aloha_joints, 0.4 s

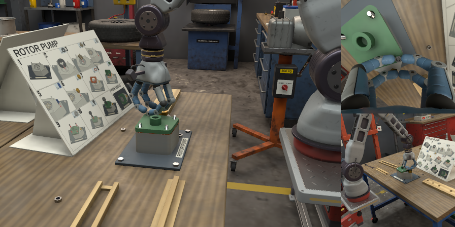R joints 3 22 121 0 36 25, 761 -26 77, 1 0 -100, 88 -47 1, 12, tips 18 -14 130, 18 14 130, -18 8 127, -18 -7 127. Torso joints 344. Base. Camera 554 849 405, 16 -92 -34, -98 -18 1
[0.056, 0.381, 2.109, -0.002, 0.636, 0.439, 0.09, 0.018, -0.014, 0.130, 0.018, 0.014, 0.130, -0.018, 0.008, 0.127, -0.018, -0.007, 0.127, 0.344, 0.000, 0.000, 0.000]

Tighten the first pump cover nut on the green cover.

[0.055, 0.412, 2.057, 0.002, 0.662, -0.557, 0.11, 0.018, -0.016, 0.130, 0.018, 0.014, 0.130, -0.018, 0.012, 0.128, -0.018, -0.012, 0.129, 0.344, 0.000, 0.000, 0.000]
